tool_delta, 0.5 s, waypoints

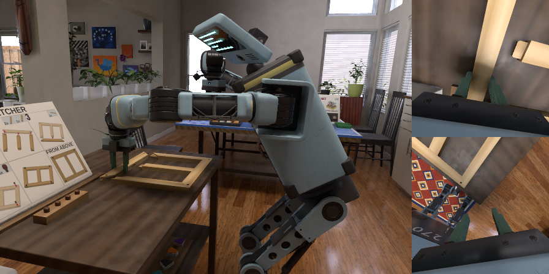R 35 150 1323, 0 100 0, -63 0 78, 50. L -316 362 1067, -1 100 1, 97 1 -23, 38. Base. Camera 1201, 1 21 98, 100 -3 0

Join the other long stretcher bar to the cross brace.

L500532501500499501490
